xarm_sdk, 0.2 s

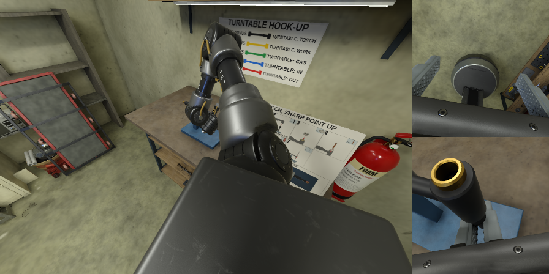R 304 -675 948, 20 -77 -61, -97 -26 0, 9. L 627 87 1104, 0 0 -100, 0 -100 0, 110. Base. Head -66 43. Camera 84 -75 1444, 30 -67 -68, -91 -41 0
right.set_servo_cartesian([304.0, -675.4, 947.6, 179.8, -52.4, -74.9])
right.set_gripper_position(73)
left.set_servo_cartesian([627.0, 86.8, 1103.6, 179.9, 0.0, 0.0])
left.set_gripper_position(850)
base.move(0.0, 0.0, 0.0)
head.move(-65.9, 43.1)

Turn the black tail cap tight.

right.set_servo_cartesian([305.4, -676.1, 946.5, 179.7, -51.9, -68.3])
right.set_gripper_position(1)
left.set_servo_cartesian([627.0, 86.0, 1103.6, 180.0, -0.1, 0.0])
base.move(0.1, 0.0, 0.0)
head.move(-65.8, 43.0)
